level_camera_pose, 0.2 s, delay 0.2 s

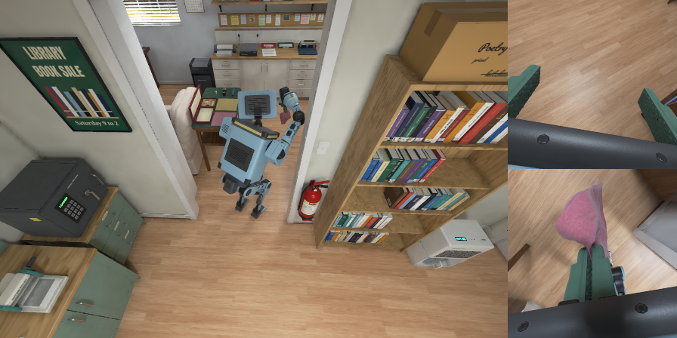R 271 1200 1715, 13 99 -1, 79 -11 -61, 3. L 156 1243 1923, 55 64 54, 70 0 -71, 108. Base. Camera 1430, -2 77 64, 100 2 0
R568800679513599499579489439003 L539811731555564554570500429108 B500500500

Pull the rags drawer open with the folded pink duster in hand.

R568800678513599499579489439000 L539810731555564554570500428108 B499500500
